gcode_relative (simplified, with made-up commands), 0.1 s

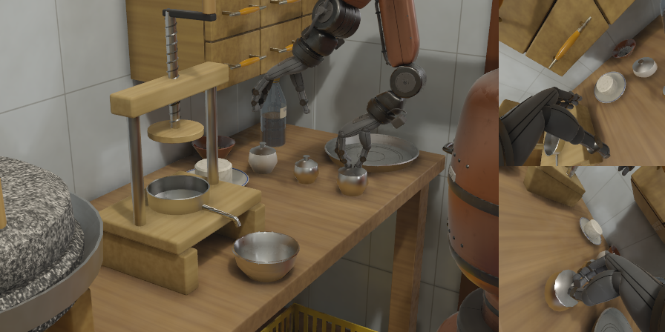R 409 -138 72, 0 1 -100, 100 10 1, 11, tips 13 26 104, 18 50 106, 3 50 105, -10 49 102. L 535 -11 225, 0 0 -100, -100 0 0, 81, tips 13 10 103, 18 -89 104, 3 -89 105, -11 -90 102. Camera 160 1350 647, 29 -89 -36, -95 -31 -1

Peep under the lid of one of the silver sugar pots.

T1 G91 G1 X0.0 Y0.0 Z0.0 A0.0 B0.0 C0.0 S5.2
T1 M100 (thumb) 0.0 -2.0 0.1
T1 M100 (middle) 0.0 -1.4 0.0
T1 M100 (ring) 0.0 -1.6 0.0
